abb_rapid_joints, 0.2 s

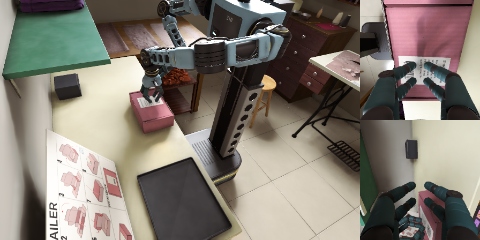R joints 55 62 -122 135 -43 -85 -66, 393 -201 910, 95 0 -33, -33 0 -95, 16, tips 19 -16 131, 19 16 131, -19 16 131, -19 -16 131. L joints 92 9 -113 86 94 -68 -105, 446 -14 894, 0 0 -100, 100 -2 0, 14, tips 19 15 131, 19 -15 131, -19 -15 131, -19 15 131. Torso joints 742. Base. Camera 690 719 1517, -35 -62 -71, -90 42 7
T_ROB_R: MoveAbsJ [54.9,62.1,-121.6,135.2,-43.3,-84.9,-66.0], vmax, fine, tool0;
T_ROB_R: g_MoveTo 15.6;
T_ROB_R: Set_thumb [18.7,-15.7,131.1];
T_ROB_R: Set_index [18.6,16.1,131.2];
T_ROB_R: Set_middle [-18.6,16.3,130.6];
T_ROB_R: Set_ring [-18.6,-15.9,130.5];
T_ROB_L: MoveAbsJ [91.8,9.1,-112.6,85.6,93.5,-67.6,-105.4], vmax, fine, tool0;
T_ROB_L: g_MoveTo 14.0;
T_ROB_L: Set_thumb [18.7,15.4,131.2];
T_ROB_L: Set_index [18.6,-14.8,131.3];
T_ROB_L: Set_middle [-18.6,-14.8,131.4];
T_ROB_L: Set_ring [-18.6,15.1,130.8];
Set_torso [741.7];
Set_base [0.0,0.0,0.0];

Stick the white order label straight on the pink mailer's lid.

T_ROB_R: MoveAbsJ [54.9,62.1,-121.6,135.1,-43.3,-84.7,-65.8], vmax, fine, tool0;
T_ROB_R: g_MoveTo 15.5;
T_ROB_R: Set_index [18.6,15.7,131.1];
T_ROB_R: Set_middle [-18.6,16.4,130.5];
T_ROB_R: Set_ring [-18.6,-16.9,130.6];
T_ROB_L: MoveAbsJ [91.2,8.6,-114.4,84.7,93.6,-65.9,-105.9], vmax, fine, tool0;
T_ROB_L: g_MoveTo 14.1;
T_ROB_L: Set_thumb [18.7,15.4,131.3];
T_ROB_L: Set_index [18.6,-15.2,131.4];
T_ROB_L: Set_middle [-18.6,-15.2,131.5];
T_ROB_L: Set_ring [-18.6,14.7,131.3];
Set_base [0.0,0.1,0.0];
